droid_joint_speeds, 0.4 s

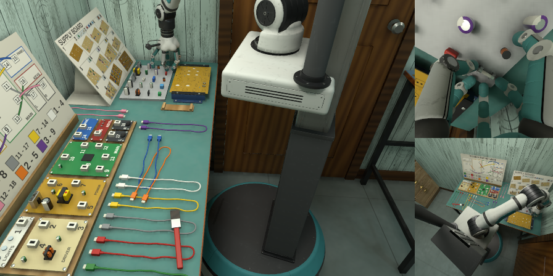R joints 33 61 80 0 39 59, 576 -330 805, 0 0 -100, -3 -100 0, 36, tips 0 -28 146, 74 -24 147, 17 23 146, -13 17 147, -21 -7 147. Torso joints 742. Base. Camera -31 914 1461, 24 -74 -62, -95 -32 1

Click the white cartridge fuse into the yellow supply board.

[0.00, 0.00, 0.00, 0.00, 0.00, 0.00, 0.83, 0.000, 0.012, -0.001, 0.000, 0.000, 0.000, -0.010, -0.017, -0.001, -0.003, 0.006, -0.001, -0.006, 0.004, -0.003, 0.000, 0.000, 0.000, 0.000]
